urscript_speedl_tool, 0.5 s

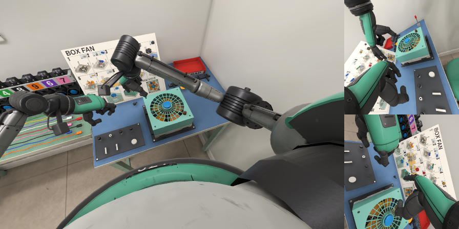R -125 420 338, 38 93 1, -76 30 57, 87, tips 17 28 107, 23 120 118, 4 139 114, -9 40 66, -21 39 60. L -258 458 249, 1 100 0, -72 0 -70, 16, tips 17 -25 106, 17 -69 108, 7 -44 74, -10 -40 66, -21 -39 59. Base. Head -15 59. Camera 1421, 0 86 50, 100 -1 0

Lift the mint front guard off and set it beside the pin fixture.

speedl(in_tool([-0.127, -0.122, 0.099, -0.32, 0.40, 0.79]), a=5) # right
rq_move(23) # right
set_thumb([0.000, 0.000, 0.000]) # right
set_index([0.000, 0.000, 0.000]) # right
set_middle([0.000, 0.000, 0.000]) # right
set_ring([0.000, 0.000, 0.000]) # right
set_little([0.000, 0.000, 0.000]) # right
speedl(in_tool([0.076, -0.208, 0.013, 0.00, 0.00, 0.49]), a=5) # left
rq_move(214) # left
set_thumb([0.000, 0.000, 0.000]) # left
set_index([0.000, 0.000, 0.000]) # left
set_middle([0.000, 0.000, 0.000]) # left
set_ring([0.000, 0.000, 0.000]) # left
set_little([0.000, 0.000, 0.000]) # left
set_base([0.000, 0.000, 0.000])
set_head([0.00, 0.00])
